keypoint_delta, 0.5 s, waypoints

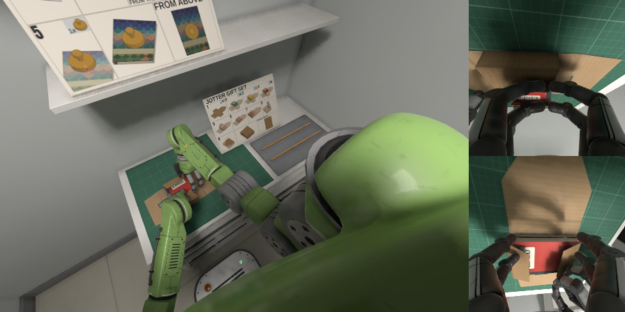R -205 742 374, -3 97 -22, 68 -14 -72, 96, tips 18 -56 146, 18 56 147, -18 56 147, -18 -56 146. L -262 752 282, -34 82 46, -80 0 -60, 3, tips 18 9 130, 18 -10 130, -18 -10 131, -18 10 131. Base. Camera 1649, 0 82 57, 100 0 0

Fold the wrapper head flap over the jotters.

R509514482492491524468514513t500500500i500500500m500500500r500503501 L497506504496500497503500503t500502501i500500501m500500500r500500500 B500500500
